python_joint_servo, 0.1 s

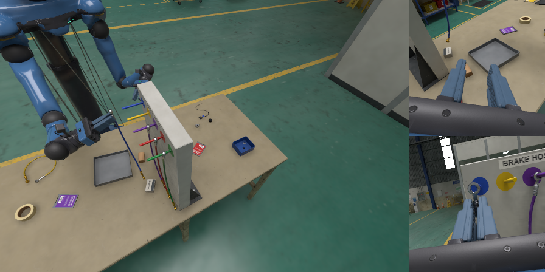R joints 16 50 66 105 -76 114, 738 -188 488, 36 87 34, 93 -38 0, 9. L joints 13 4 128 68 -92 115, 492 100 270, 43 -85 -30, -89 -34 -32, 34. Torso joints 626. Base. Camera 1290 -397 1022, -32 54 -78, 80 60 8
right.servo_j([0.281, 0.873, 1.160, 1.841, -1.328, 1.985])
right.gripper.move(0.009)
left.servo_j([0.229, 0.075, 2.237, 1.184, -1.604, 2.003])
left.gripper.move(0.034)
torso.move(0.626)
base.move(0.000, 0.000, 0.000)

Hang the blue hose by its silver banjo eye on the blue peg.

right.servo_j([0.259, 0.893, 1.130, 1.832, -1.308, 1.969])
right.gripper.move(0.000)
